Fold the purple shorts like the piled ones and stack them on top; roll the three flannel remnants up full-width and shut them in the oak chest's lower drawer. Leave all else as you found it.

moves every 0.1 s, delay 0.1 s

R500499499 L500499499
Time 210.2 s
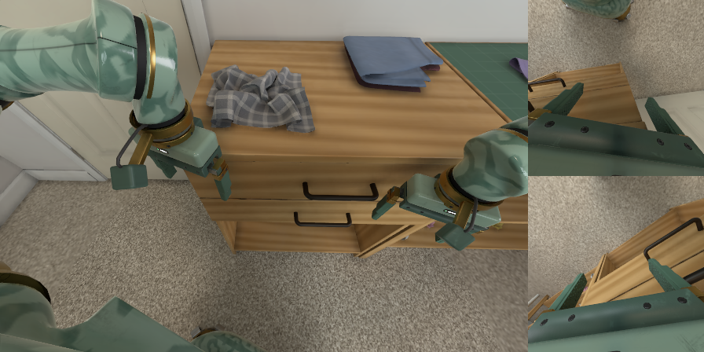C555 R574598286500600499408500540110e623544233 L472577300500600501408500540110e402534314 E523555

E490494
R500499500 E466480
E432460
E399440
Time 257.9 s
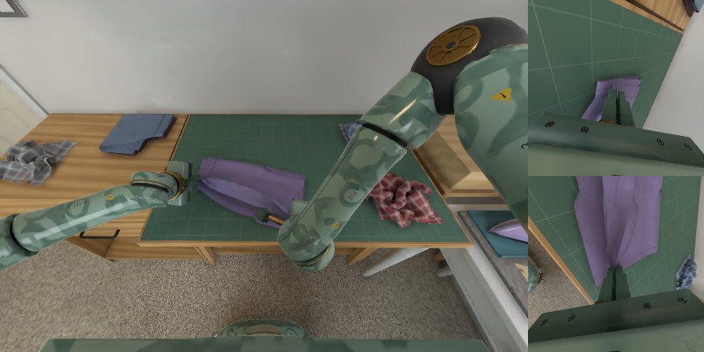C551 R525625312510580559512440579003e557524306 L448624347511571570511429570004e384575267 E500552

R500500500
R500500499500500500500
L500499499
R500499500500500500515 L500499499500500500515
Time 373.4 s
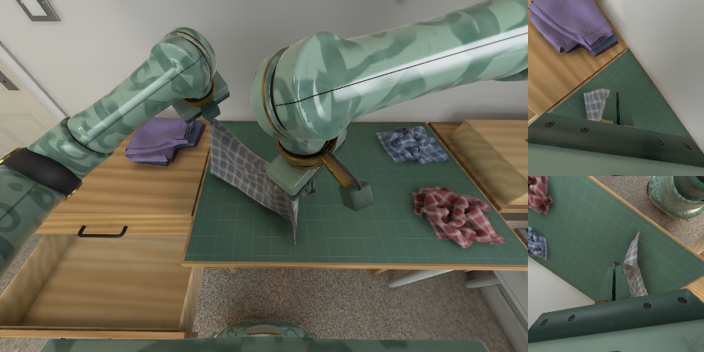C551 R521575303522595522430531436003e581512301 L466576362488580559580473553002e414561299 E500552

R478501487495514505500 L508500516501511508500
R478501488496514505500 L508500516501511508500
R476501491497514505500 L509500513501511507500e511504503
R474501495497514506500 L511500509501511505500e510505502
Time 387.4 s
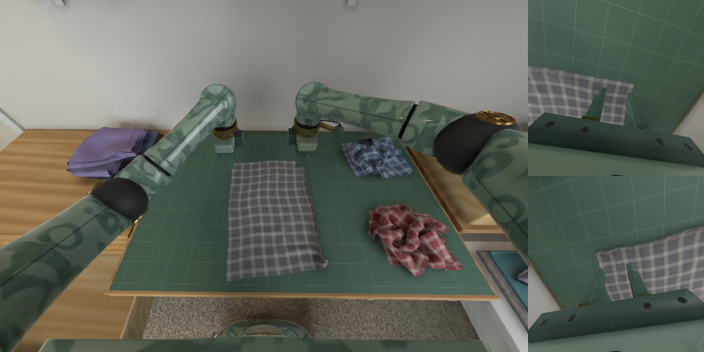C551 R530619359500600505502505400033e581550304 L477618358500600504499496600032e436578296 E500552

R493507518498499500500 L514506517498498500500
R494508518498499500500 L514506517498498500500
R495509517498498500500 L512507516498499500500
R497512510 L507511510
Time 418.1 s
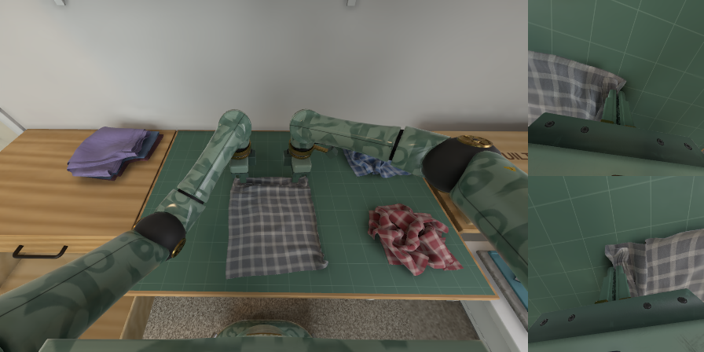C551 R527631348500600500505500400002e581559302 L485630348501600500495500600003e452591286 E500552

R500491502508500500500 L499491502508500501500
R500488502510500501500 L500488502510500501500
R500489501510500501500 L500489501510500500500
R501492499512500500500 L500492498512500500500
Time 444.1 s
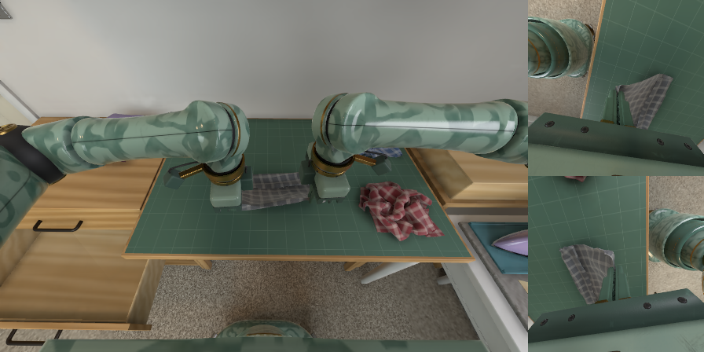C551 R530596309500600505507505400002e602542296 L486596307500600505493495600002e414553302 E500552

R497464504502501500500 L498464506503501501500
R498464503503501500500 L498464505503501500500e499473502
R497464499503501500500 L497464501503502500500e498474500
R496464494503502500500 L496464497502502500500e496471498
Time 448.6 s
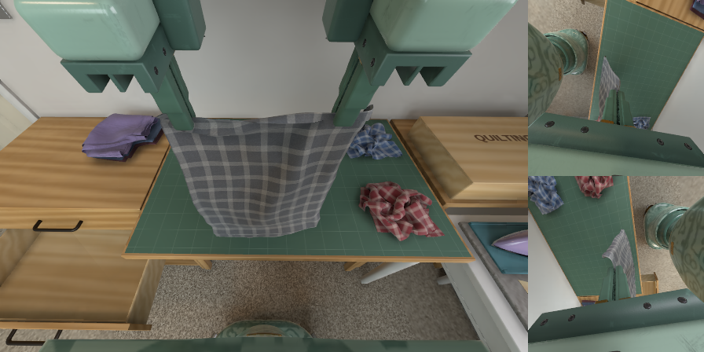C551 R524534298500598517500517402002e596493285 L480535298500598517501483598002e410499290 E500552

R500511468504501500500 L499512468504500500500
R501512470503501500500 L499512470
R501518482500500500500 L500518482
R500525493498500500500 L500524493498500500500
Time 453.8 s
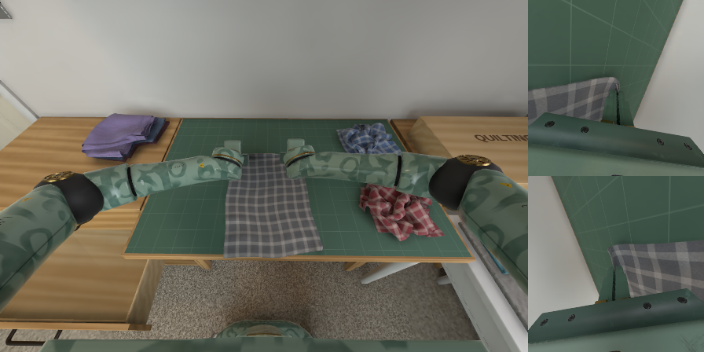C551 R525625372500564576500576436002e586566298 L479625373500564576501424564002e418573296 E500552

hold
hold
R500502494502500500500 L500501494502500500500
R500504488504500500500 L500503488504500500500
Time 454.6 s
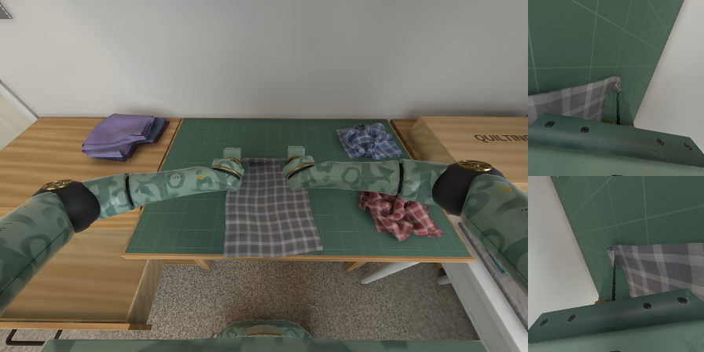C551 R525627367500562579500579438002e588568297 L479627367501562579501421562002e416576293 E500552

hold
hold
R500498500500500500510 L499498500500500500510
R500496499500500500508 L499496499500500500508
R500493494 L500494494
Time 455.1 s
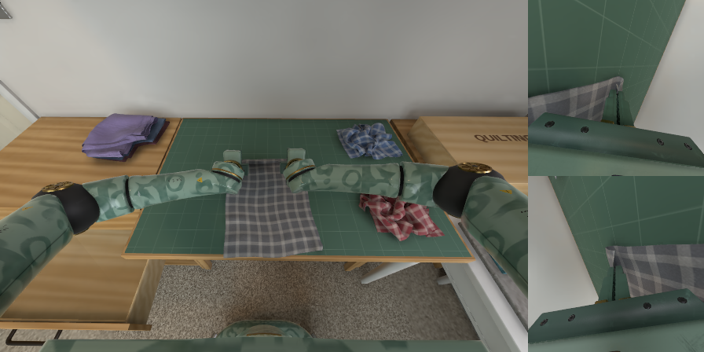C551 R525628366500562578500578438008e588569296 L479627367500562579501421562007e416576293 E500552

R500491489499500500500 L500492489498500500500
R500490487498500500500 L500491486
R499491488496500500506 L500491487497500500506
R499494493491500500500 L500493494492500500500
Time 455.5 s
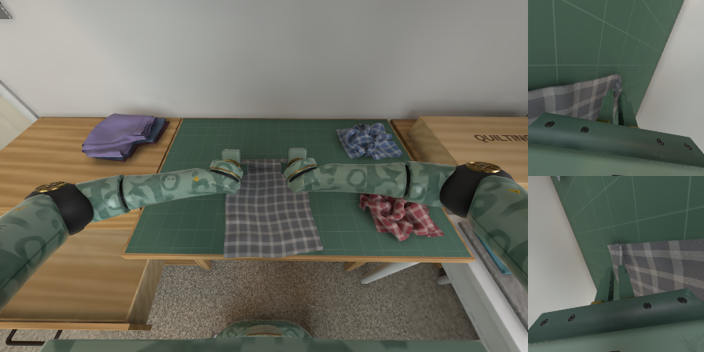C551 R525624363500563578500578437010e590568296 L479625363501563578501422563010e414576292 E500552

R500495500486500500506 L500494501486500500507
R500495503484500500500 L500495504483500500500
R500495503483500500506e493482509 L500495504483500500506
R499495503483500500500e492482509 L500495503484499500500
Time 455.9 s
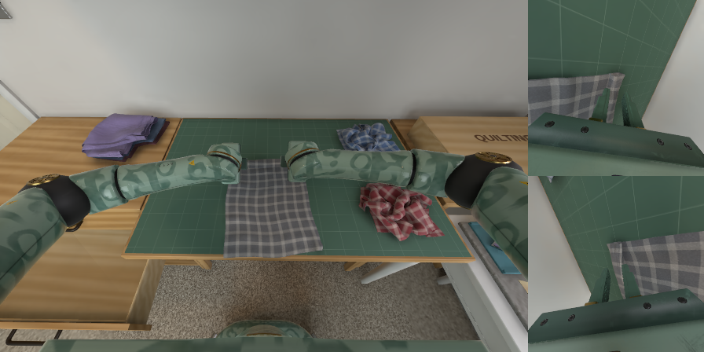C551 R525622362500575566500566425022e590563298 L479622362501575566501434575023e414572295 E500552

R499494503483500501506 L500495503484500500506
R500495502483500501500 L500495502483500501500
R500494502483500500506 L500493503483500500506
R500494502483500500500 L500494502483500500500
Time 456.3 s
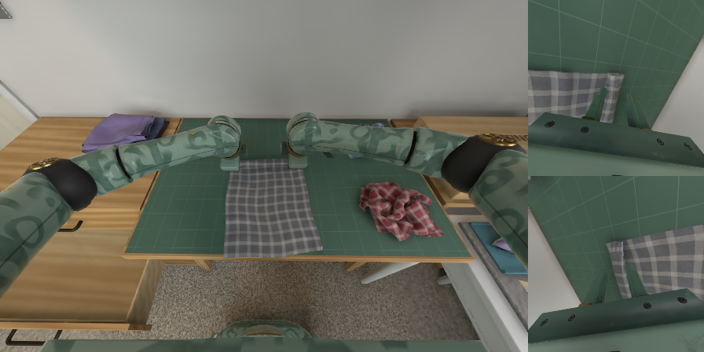C551 R525620363500589545500545411034e586557301 L479621363500589546501454589035e418566299 E500552

R499494501484500500500 L500494502484500500500
R500496501490500500500 L500496501490500500500
R500498500 L500498500
hold
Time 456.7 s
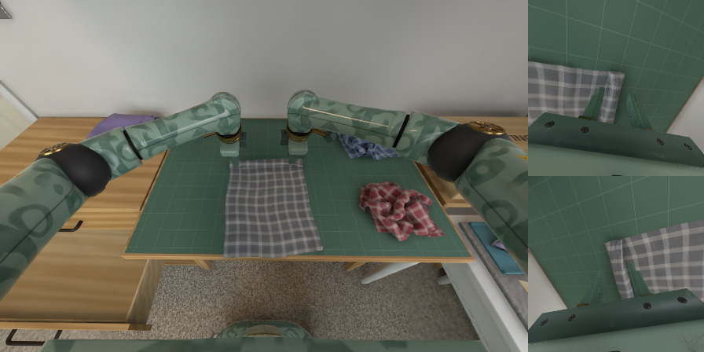C551 R525618364500597526500526403040e580554304 L479619364500597526501474597041e425562302 E500552

hold
hold
hold
R500500499
R500500498
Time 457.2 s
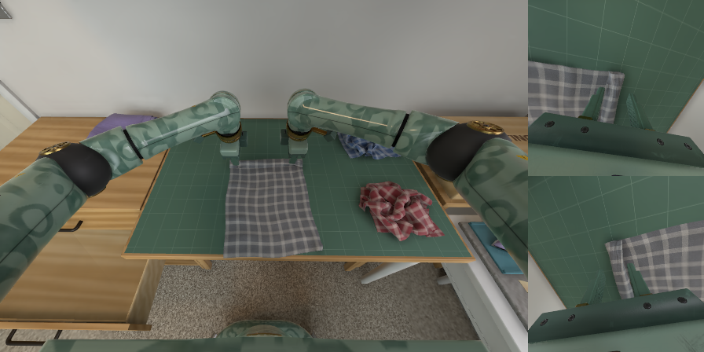C551 R525618364500597525500525403040e580554304 L479619364500597526501474597041e425562302 E500552

hold
hold
hold
R497505502493500500504 L503504502493500500503
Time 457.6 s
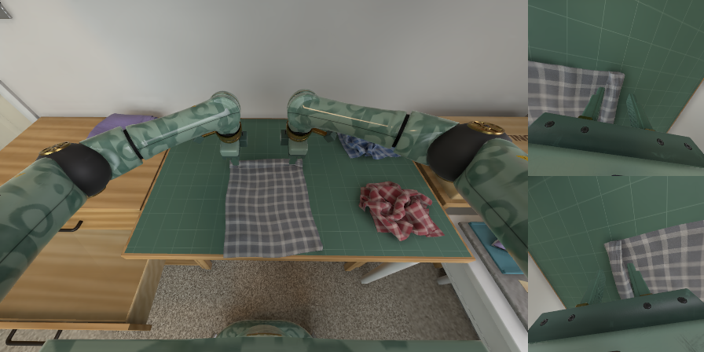C551 R525619364500597526500526403040e580554304 L479619364500597526501474597041e425562302 E500552

R494511504486500500507 L506510505486500501506
R492514506482500500500 L508512506482499501500
R492513505483500500500 L507512505484499500500
R495512501490500500500 L504512502490500500500
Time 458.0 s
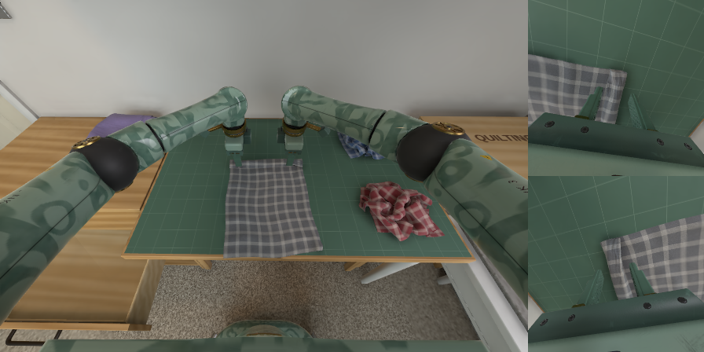C551 R522623365500600506500506400047e569555305 L482623366500600506501494600047e436561304 E500552

R498513499 L501514500
R501515499 L500515499
R501515500 L500514500
R500509500 L499509500
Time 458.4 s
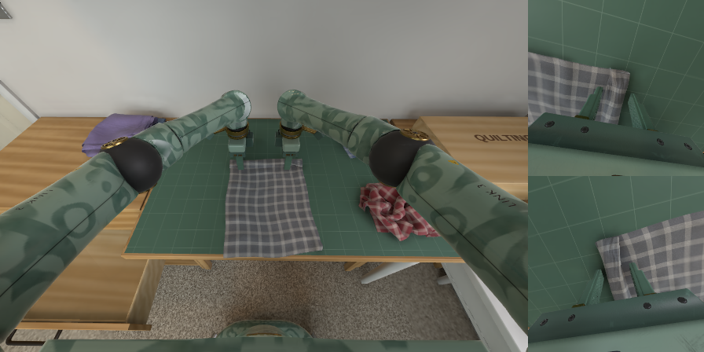C551 R522629366500600500500500400047e558558305 L483629366500600500501500600047e447561304 E500552

hold
hold
R501500500
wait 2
L499501500
R500500500
R500501500
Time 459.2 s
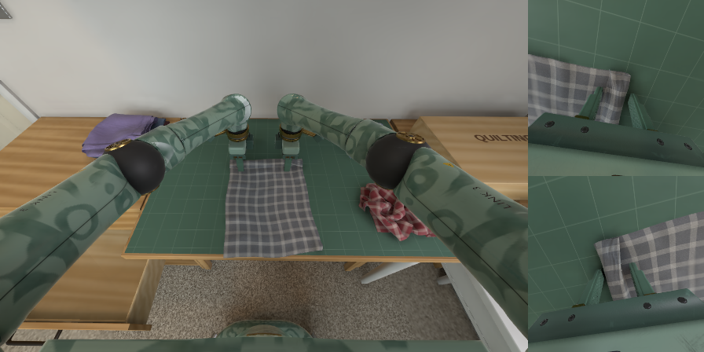C551 R522631366500600500500500400047e557559304 L483630366500600500501500600047e448562304 E500552

hold
hold
L500502500
hold
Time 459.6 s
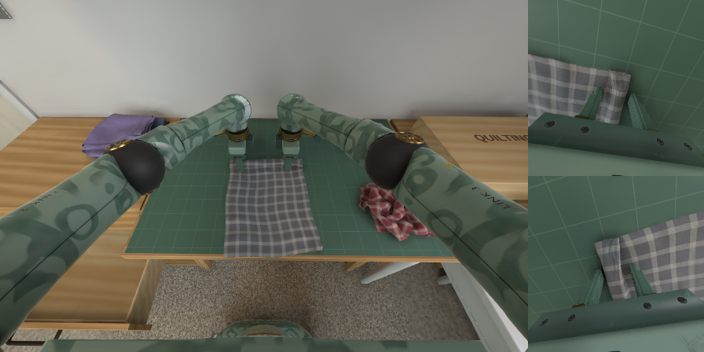C551 R522631366500600500500500400047e556559304 L483630366500600500501500600047e448562304 E500552

hold
R500501498500500500494 L499502498500500500494
R500501497500500500488 L499502497500500500488
R500501496 L500502496
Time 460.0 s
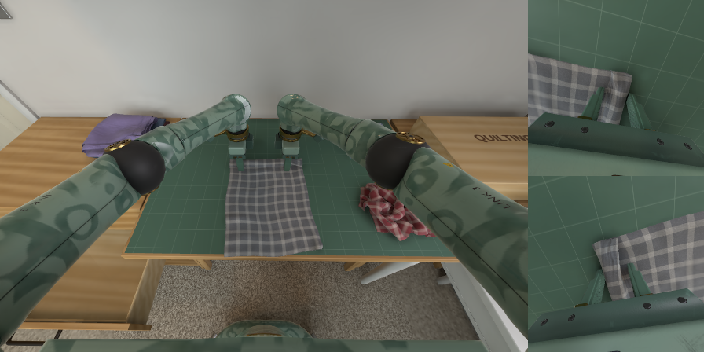C551 R522631365500600500500500400035e557559304 L483630366500600499501501600035e448562304 E500552

R500501496500500500490 L500502496501500500491
R500501495500500500490 L500502495
R500501496500500500496 L500502496500500500496
R500501496 L500503495
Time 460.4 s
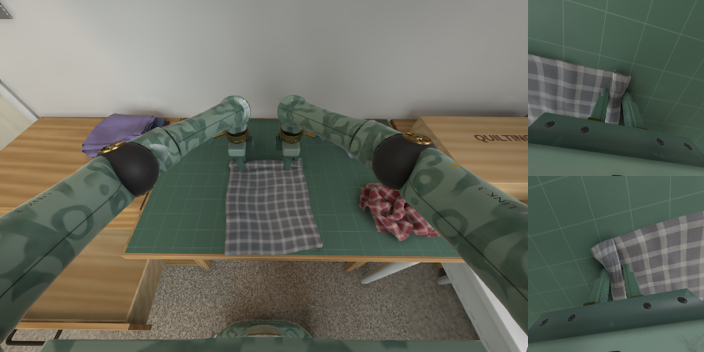C551 R522631364500600500500500400021e560559304 L483630364500600500501500600021e445563304 E500552

R500501496 L500502495
hold
hold
hold
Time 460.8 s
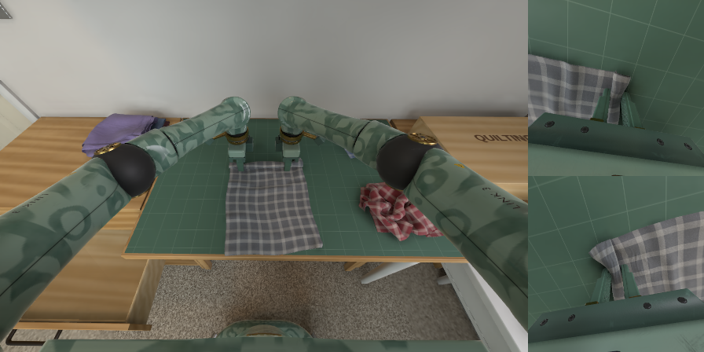C551 R522631363500600500500500400021e562560304 L483630363500600500501500600021e443564304 E500552

R499501498500500500494 L500502497500500500493
R499501496500500500490 L500503496500500500490
R500501495 L500503495
R500501496 L500503495500500500497
R500501497
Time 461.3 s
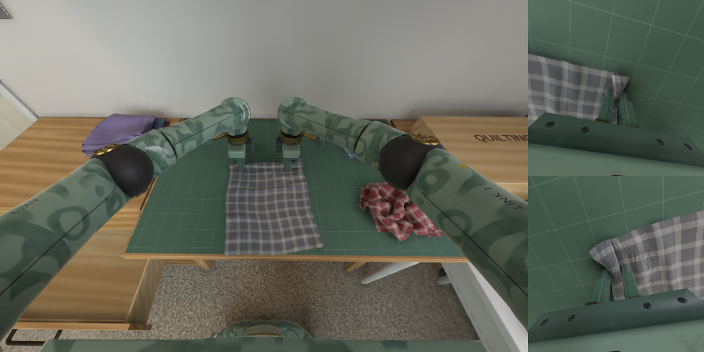C551 R522631362500600500500500400015e563560304 L483630363500600500501500600012e442564304 E500552

hold
hold
hold
hold
R500501502500500500510 L500502501499500500510
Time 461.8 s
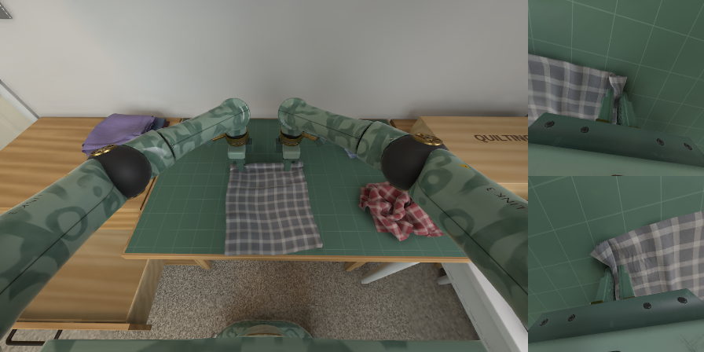C551 R522631361500600500500500400010e564560304 L483630362500600501501499600011e441564304 E500552

R500501504500500500521 L499502503499500500521
R500500505 L499501505
R500500506500500500510 L500501505500500500510
R500500507 L500501507
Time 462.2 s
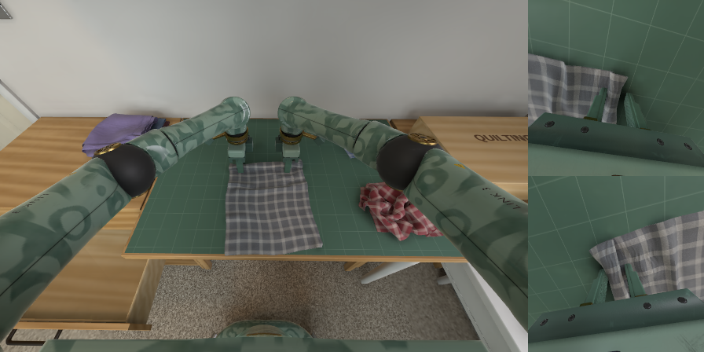C551 R522631363500600500500500400042e562560304 L482630363500600499501501600042e443564304 E500552

R500498506500500500494 L500499507501500500494
R499493506 L500494507
R499487506501500500494 L501487506501500500494
R499483504 L501483504
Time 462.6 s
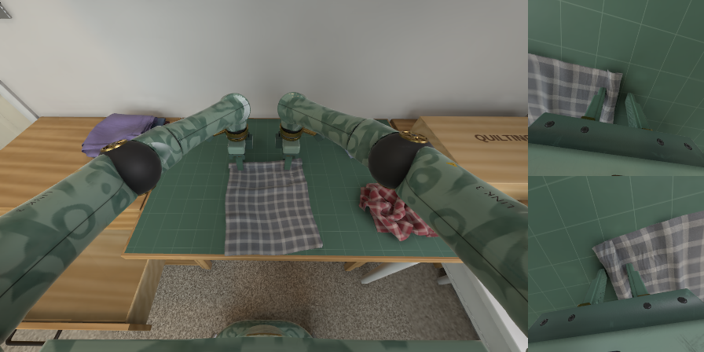C551 R522629365500600499500499400030e558559304 L482629366500600500501500600030e446562304 E500552

R500484503 L500484503
R500490502 L500490503
L500496501
hold
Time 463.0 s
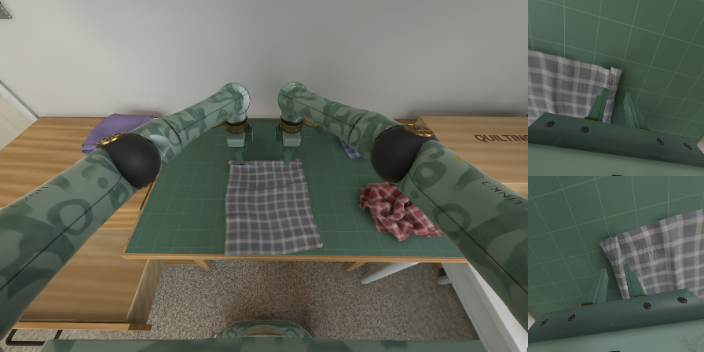C551 R522624367500600500500500400030e558556305 L483624367500600500501500600030e447559305 E500552

hold
R500500502507500500495 L500500502507500500495e483501500
R501500505513500500490e531498500 L500500504513500500490
R501500505516500500500 L500500504516500500500
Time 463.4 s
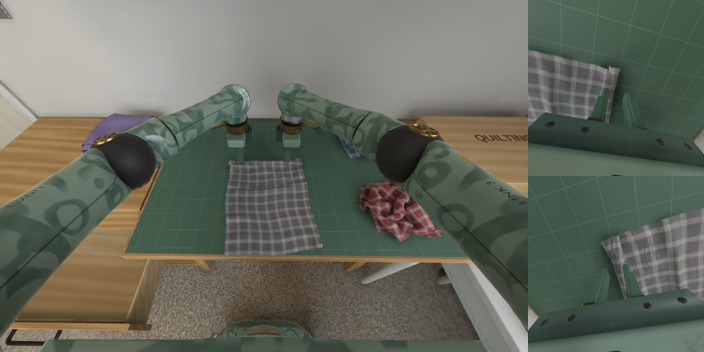C551 R522624368500600507500507400020e560556305 L483624368500600507501493600020e445560305 E500552

R500499504517500500495 L500500504517500499494
R500499505517500500500 L500500504517500499500
R500499505517500500495 L500500504516500499496
R500499505516500500500 L500499504516500500500
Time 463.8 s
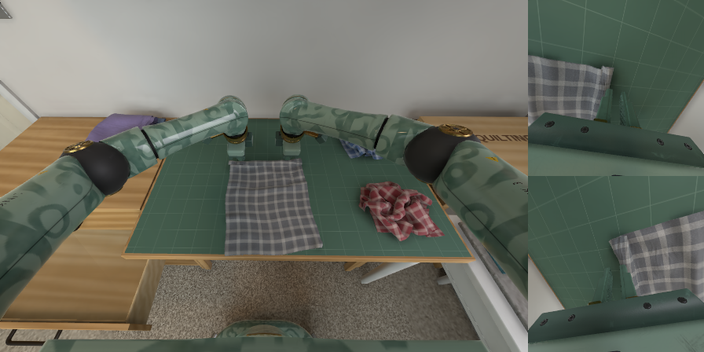C551 R522624370501595530500530405010e572556305 L483624370500595531500469595010e432562303 E500552

R500499504516500500500 L500498504517500500497
R500499504517500500500 L501498504517500500500
R501499504517500500500 L500500504516500500500
R501502503515500500500 L500502503515500500500
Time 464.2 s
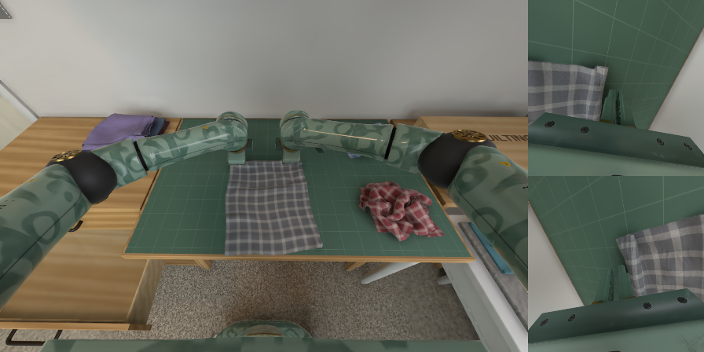C551 R522624372500585552500552415010e579557303 L483623373500585552500448585004e426565301 E500552

R500505502513500500503 L500506502513501500500
R500507501512500500503 L500507501512501500500
R500507502512500500495 L500507501512500500500
R500507502512500500500 L500507501512500500500
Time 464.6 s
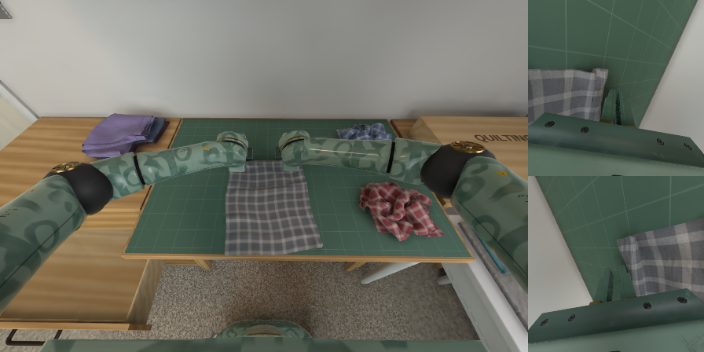C551 R522626373500574567499567426005e581561301 L482626374500574568501432574004e423570299 E500552

R500506501511500500500 L501507500511500499500e499509495
R500504500507500500500 L500504500507500500500
L500501499503500500500
R500500499501500499500
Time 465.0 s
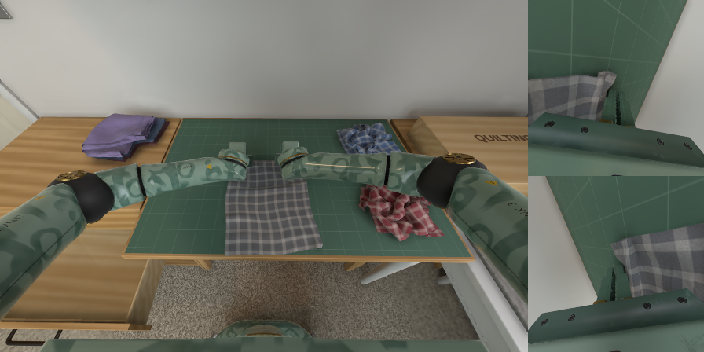C551 R522628374500565576499576435005e581566299 L483628374500564576501424564004e422573297 E500552

L500500500
hold
hold
R501499497 L500499497
R500498494 L500498493
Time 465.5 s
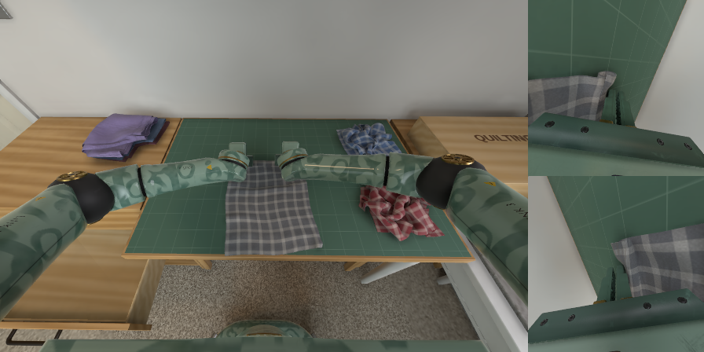C551 R521629373501564577500577436005e581567299 L483628374500564577500423564004e422574297 E500552

R500498492e504497500 L500498491
R500498491 L500498491
R500498492 L499498492
R500499492 L500498492
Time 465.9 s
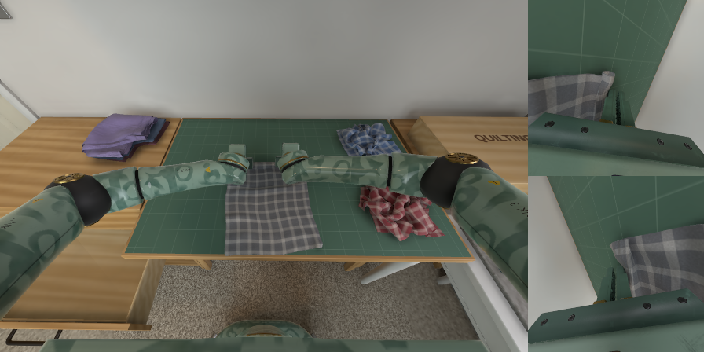C551 R522628371501564577500577436005e583566299 L483628371500564577500423564004e420574296 E500552

R500499492 L500499492
R500499492 L500499492
R500499495
R500499498
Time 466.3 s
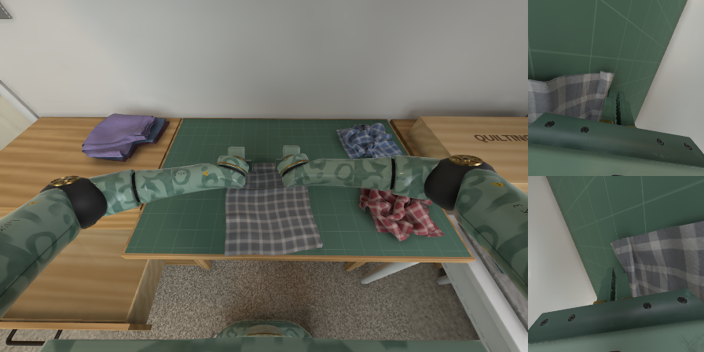C551 R522628367500564577500577436005e584567299 L482627368501564577500423564004e419575295 E500552

hold
hold
R500499496 L501499496
R500498493 L501499493
R500498492 L500499491
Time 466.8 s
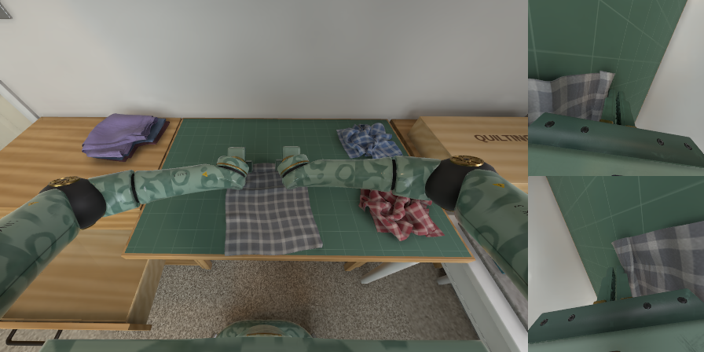C551 R522627367501564577500577436005e585567298 L483627367500564577500423564004e419575294 E500552

R500498492 L500498492
R500499492 L500498492
R500499492 L500498492
R500499492 L500499492
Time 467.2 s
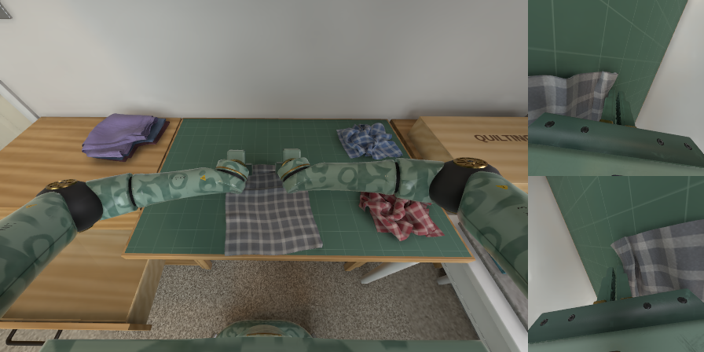C551 R522627363500564577500577436005e586567298 L483627364501564577500423564004e417576293 E500552

R500499492 L500499492
R500499492 L500500492
R500500492 L500499492
R500500492 L500499493
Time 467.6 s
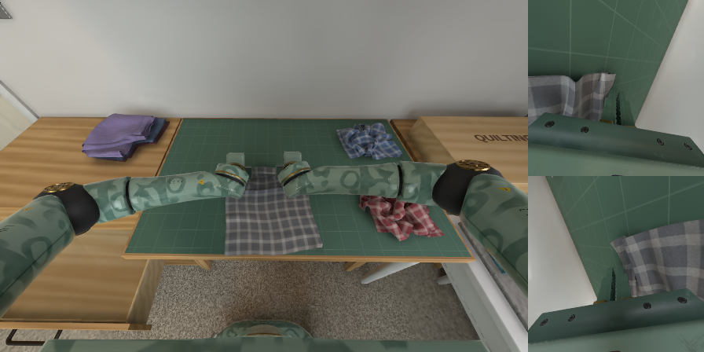C551 R522626360500564577500577436005e587568297 L483626361500564577500423564004e416577292 E500552

R500500492 L499499493
R500499493 L500500493
R500499494 L500500493
R500500496 L500499495
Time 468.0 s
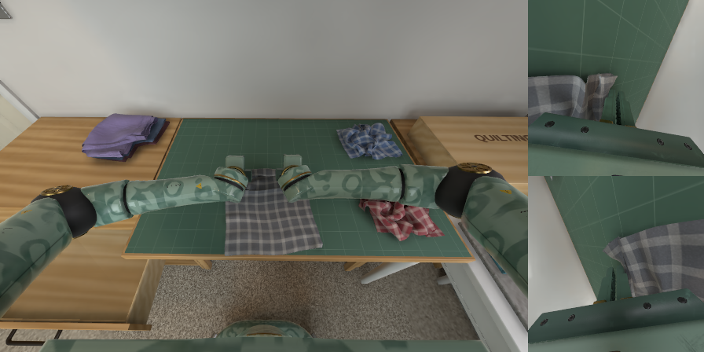C551 R521626357500564577500577436005e588569296 L482626358500564577501423564004e415578291 E500552

R500500498
hold
hold
R501497503496500500500 L500497503496500500500e501492506
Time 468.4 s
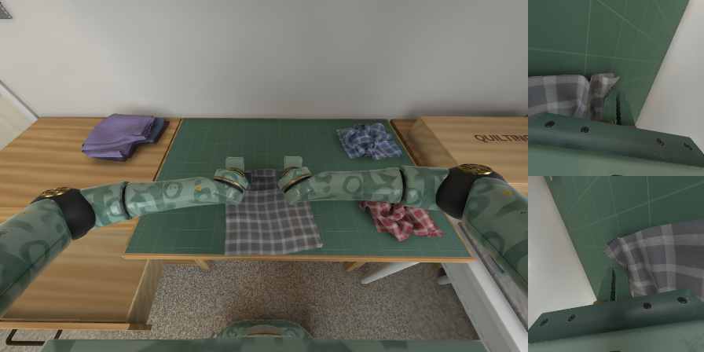C551 R521627356500564577500577436005e588569296 L482626357500564577501423564004e415578291 E500552

R500494506492500500500e499486507 L500495507492500500500
R500492509491500500500e497483508 L500493509490500500500
R500493507490500500507 L500493507490500500508
R499493503486500501500 L500492503486500500500
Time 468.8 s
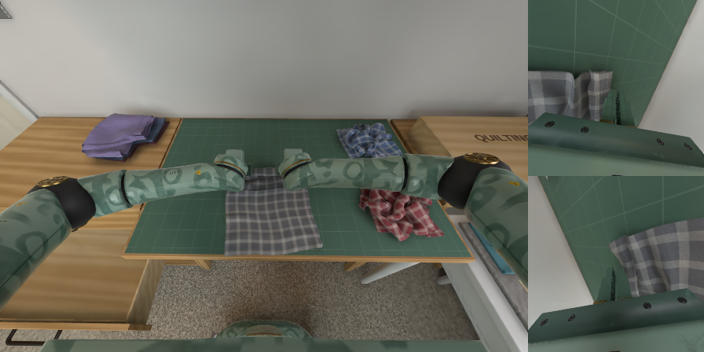C551 R522625359501572570500570428005e588565298 L482624359500572569500431572004e416574294 E500552

R499493499482500501508 L500494499482500500513
R500494497480500500500 L500494497480500500500
R500494495479500500508 L500494496480500501508
R500493495479500500500 L500493496480500500500
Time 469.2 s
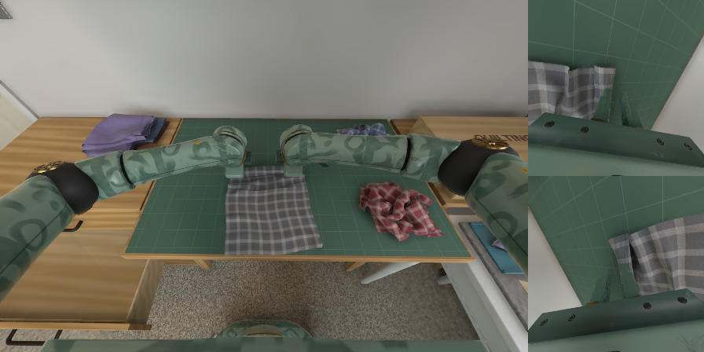C551 R522622359500587549500549413028e586559301 L482622359500587549501451587027e418568298 E500552

R499493495479500501507 L500493495479500500508
R499493495480500501500 L500492495479499500500
R499492495481500500500 L500492496481500500500
R500495496487500500500 L500495497488500500500
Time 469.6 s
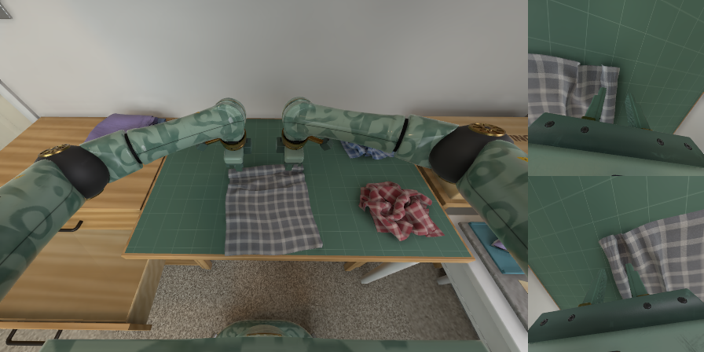C551 R522620357500598521499521402035e581554303 L482619357500598521500479598035e424563302 E500552

L500498498
hold
hold
R500504504497500500497 L500504502496500500496
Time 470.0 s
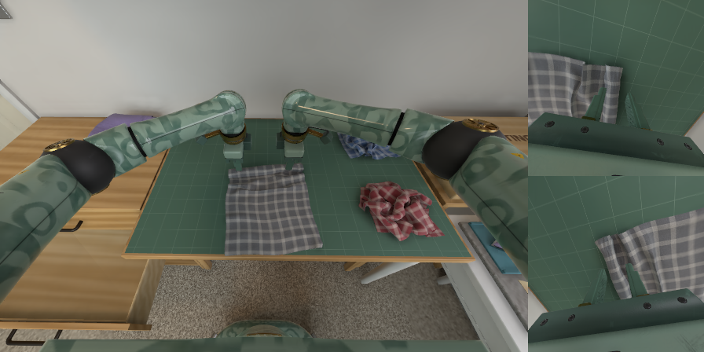C551 R522619356500599513500513401035e578553304 L482618357500599514501486599035e427561303 E500552

R500509509493500500492 L500509504492500500492
R500512511490500500500 L500512505491500500500
R500512510491500500500 L500512504492500500500
R499513506495500500500 L500513502495500500500
